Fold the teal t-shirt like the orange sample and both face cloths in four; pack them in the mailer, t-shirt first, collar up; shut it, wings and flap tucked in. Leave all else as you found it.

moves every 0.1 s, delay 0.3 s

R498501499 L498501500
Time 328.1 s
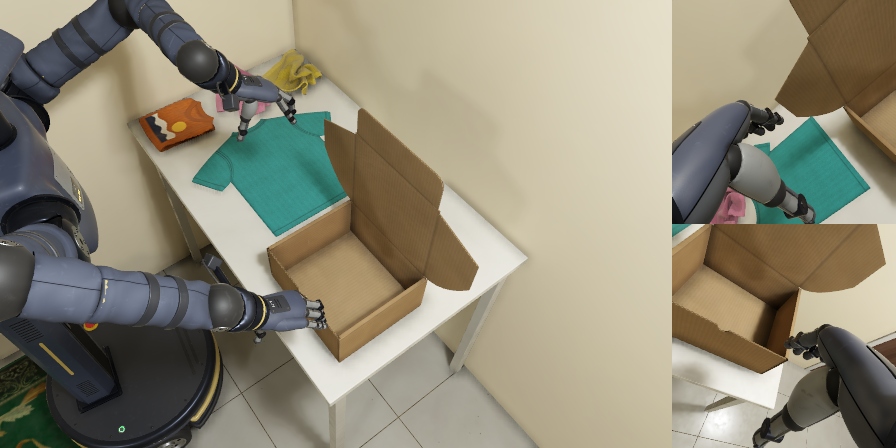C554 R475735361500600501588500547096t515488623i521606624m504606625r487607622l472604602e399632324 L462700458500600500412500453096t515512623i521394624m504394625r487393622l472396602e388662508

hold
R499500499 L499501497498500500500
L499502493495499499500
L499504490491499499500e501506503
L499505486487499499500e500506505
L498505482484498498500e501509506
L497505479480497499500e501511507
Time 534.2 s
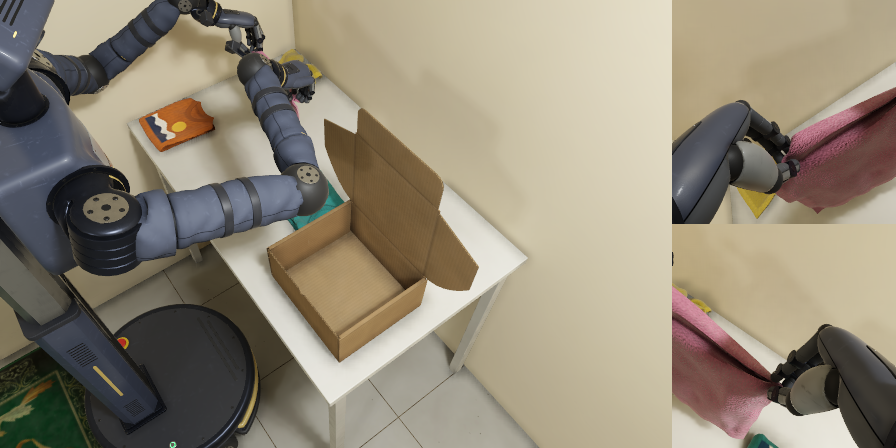C554 R473721509500597524571483568002t516534626i521552626m503550627r488547621l472549610e484688404 L445721548526596490413518454001t518463624i521446626m504448625r487453622l472451610e346720522

hold
hold
hold
R503504500500500502500 L502504501500499502500
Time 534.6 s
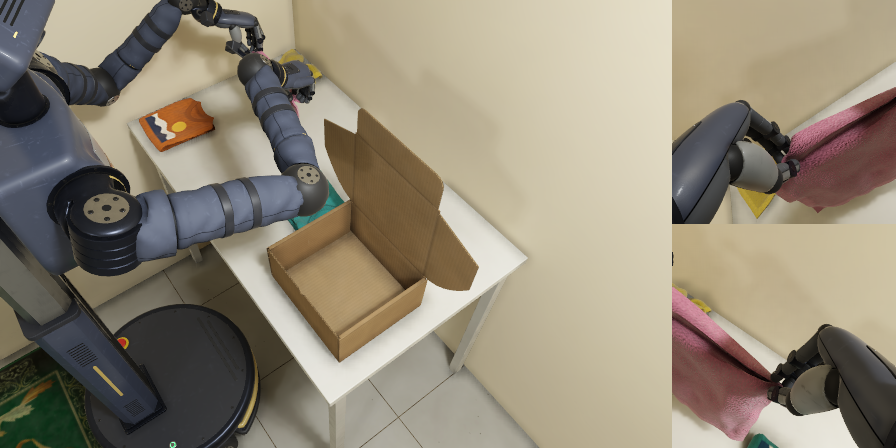C554 R473722509500597524571483568002t516534626i521552626m503550627r488547621l472549610e484688404 L445721548525596490413518454001t518463624i521446626m504448625r487453622l472451610e350724518

R505508500499499503500 L504507501500498503500
R507512500499498504500 L505509500501498504500
R507513500499497504500 L505510500501497504500
R506513499498497504500 L505512499500497505500
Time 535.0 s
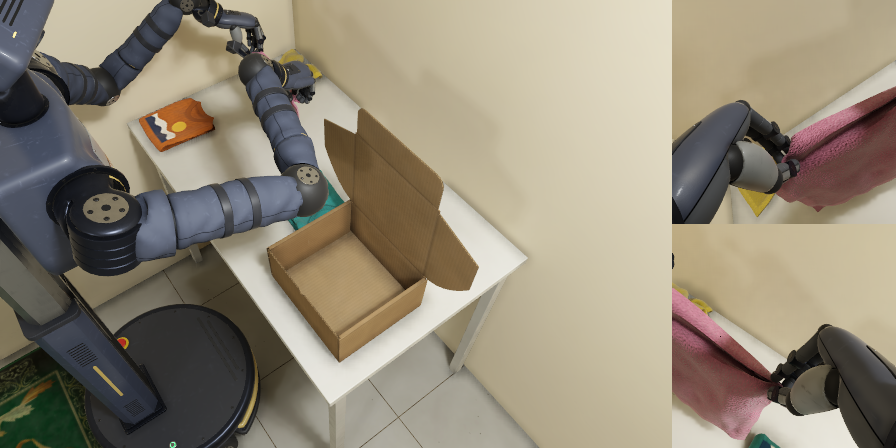C554 R473722509499597525571483568002t516534626i521552626m503550627r488547621l472549610e484688404 L445722548525596490413517454001t518463624i521446626m504448625r487453622l472451610e351724518

R505514499498497505500 L505512499500496505500
R505515499498497505500 L505513499501496505500
R504516498498497506500 L504514498501496506500
R504516498498497506500 L504515497500496506500
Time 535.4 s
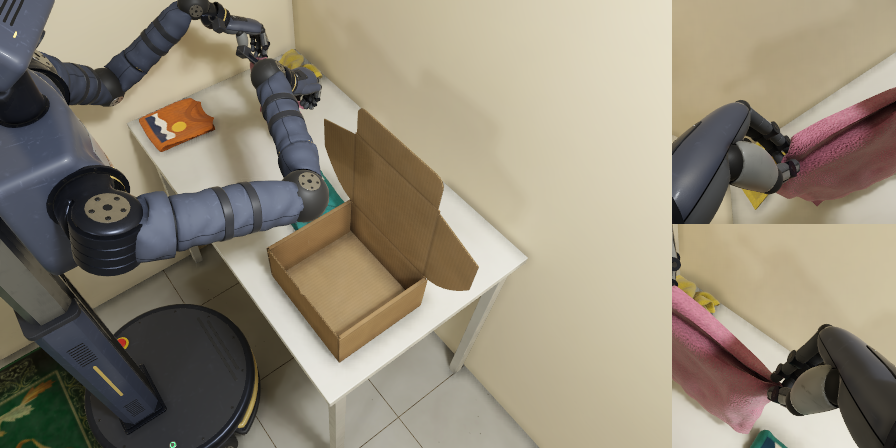C554 R475727509492597522569490572002t516534626i521552626m503550627r488547621l472549610e484690403 L448727548518598491414511450001t518463624i521446626m504448625r487453622l472451610e354724518

R503517498499497506500 L503516497500496506500
R502518498499498504500 L502516497501496505500
R500519497499499503500e499506497 L501516496501497504500
R496519496e499506496 L499518496
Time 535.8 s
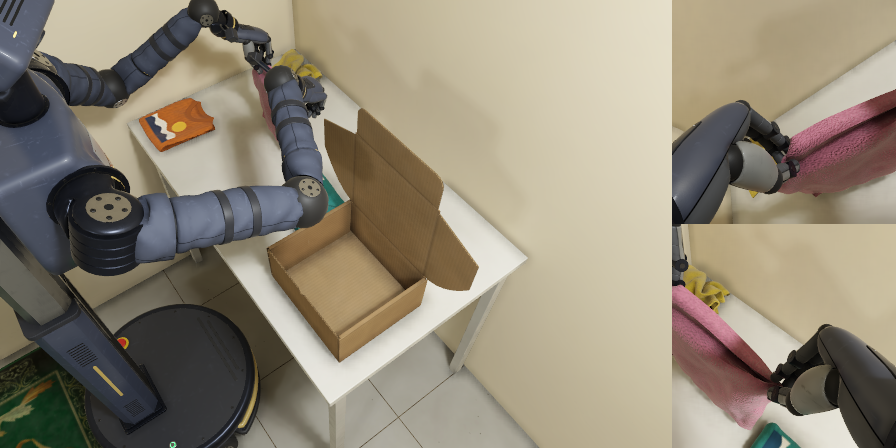C554 R477734509483597519566497575002t516533626i521552626m503549626r488547621l472549610e484693401 L449733547510599492417505444001t517463624i521446626m504448625r487453622l472451610e357725517

R494520494 L496519495500500501500
R491522492 L493521493
R490522492 L491521493
R488521491 L488522492
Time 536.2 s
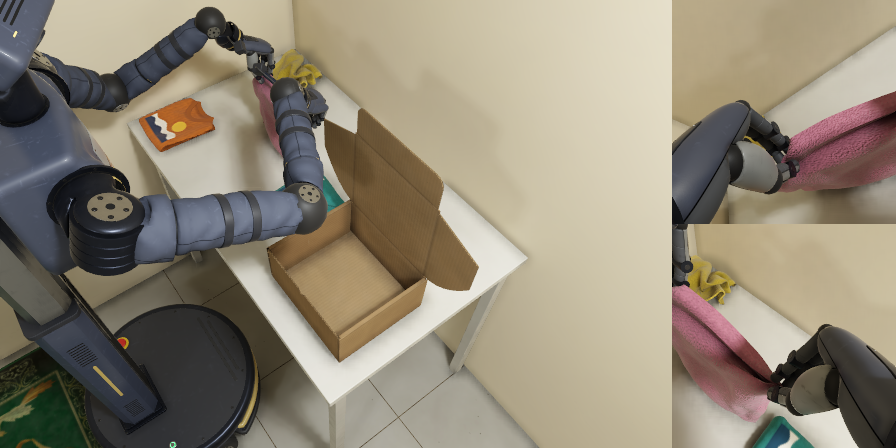C554 R476741508479596518565500576002t516533626i521552626m503549626r488547621l472549610e483696400 L450739546506600494419501441001t517463624i521446626m504448625r487453622l472451610e357726515

R485521490 L486522490
R483521489 L484522489
R483520488 L482521489
R482517488 L481520488
